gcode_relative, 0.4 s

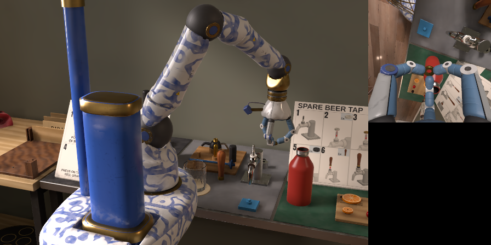R 326 -300 217, -1 0 -100, 99 -15 -1, 17, tips 0 -18 132, 14 8 132, -13 8 131. Base. Camera -1066 -548 786, 87 35 -34, 37 -93 -1

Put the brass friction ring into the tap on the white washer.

G91 G1 X65.3 Y62.4 Z-6.2 A0.0 B0.1 C8.7 S2.8
